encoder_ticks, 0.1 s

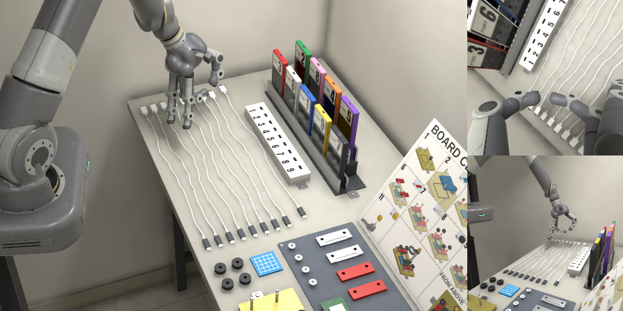R joints -51 40 14 104 128 -42 83, 439 492 113, 47 5 -88, -65 -66 -38, 15, tips 0 -20 158, 30 122 160, 0 18 160, -30 125 157. Torso joints 843. Base. Camera 361 -1024 1251, 7 74 -67, 100 -9 1
1468,2508,2212,3236,3499,1571,2991,15,0,-20,158,30,122,160,0,18,160,-30,125,157,843,0,0,2048

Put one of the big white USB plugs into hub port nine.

1531,2569,2274,3131,3620,1549,2906,15,0,-20,158,30,126,155,0,18,160,-30,125,157,843,0,0,2048
